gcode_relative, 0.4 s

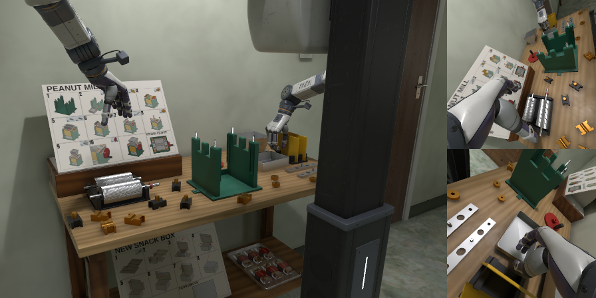R 522 -354 851, 1 -17 -98, -7 98 -17, 22, tips 15 28 124, 23 66 125, 6 65 125, -10 40 66, -22 39 60. L 428 351 1059, 1 0 -100, -64 77 0, 96, tips 15 12 123, 21 -106 124, 4 -106 125, -13 -107 122, -28 -104 102. Base. Camera -586 644 1261, 81 -52 -28, -54 -84 1

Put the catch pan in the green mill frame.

T1 G91 G1 X0.0 Y0.0 Z0.0 A0.0 B0.0 C0.0 S21.9
T2 G91 G1 X-15.2 Y31.0 Z-8.7 A0.3 B0.1 C-3.5 S96.0
